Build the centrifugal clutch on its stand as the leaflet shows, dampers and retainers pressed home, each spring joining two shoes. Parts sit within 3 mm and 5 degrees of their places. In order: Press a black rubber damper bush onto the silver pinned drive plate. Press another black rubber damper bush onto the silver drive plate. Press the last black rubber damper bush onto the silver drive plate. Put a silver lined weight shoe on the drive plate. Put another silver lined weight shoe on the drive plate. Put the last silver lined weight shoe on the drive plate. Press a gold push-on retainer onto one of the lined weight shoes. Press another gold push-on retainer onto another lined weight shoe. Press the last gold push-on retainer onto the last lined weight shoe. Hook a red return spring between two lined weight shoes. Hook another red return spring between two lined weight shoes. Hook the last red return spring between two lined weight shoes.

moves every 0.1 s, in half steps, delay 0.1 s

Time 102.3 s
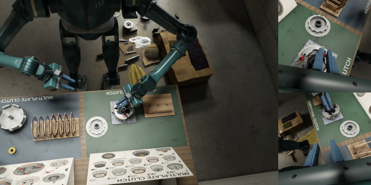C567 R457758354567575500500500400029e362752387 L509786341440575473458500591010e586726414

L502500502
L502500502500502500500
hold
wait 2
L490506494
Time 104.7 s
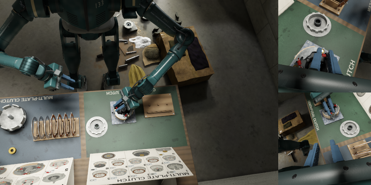C567 R457758354567575500500500400029e362752388 L507792339440575473459500591017e584729411

L504448506500498500538
L518436516500492500500
L533438531500486500500
L549446545500478500500
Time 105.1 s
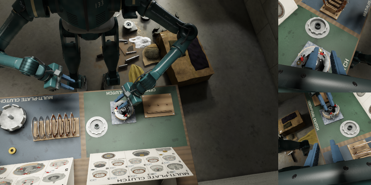C567 R457758354567575500500500400029e362752388 L510781342441576471455500589035e587724414

L557456555502474500500
L561460557502472498500
L559464555502472498500
L547472545502478500500
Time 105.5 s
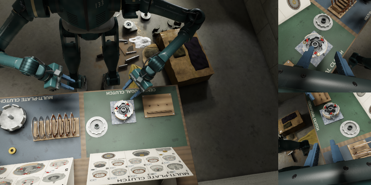C567 R457758354567574500500500400029e362752388 L522771354449576460438500578055e595719433

L535480531502486500500
L518490516500492500500
hold
hold
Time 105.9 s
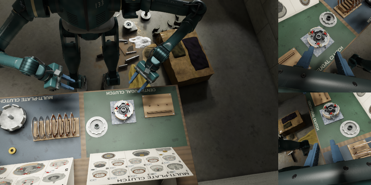C567 R457758354567575500500500400029e362752388 L529767360454576455430500572055e598719445

hold
hold
hold
hold
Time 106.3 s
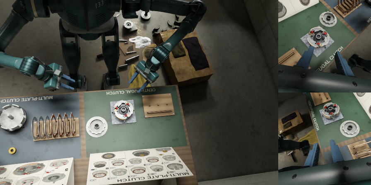C567 R457758354567575500500500400029e362752388 L528767360453576455430500572055e598719445

hold
hold
hold
hold
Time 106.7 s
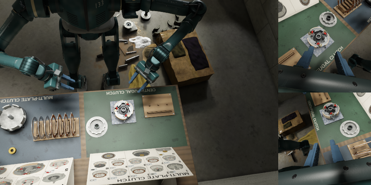C567 R457758354567575500500500400029e362752388 L528767360453576455430500572055e598719445

done
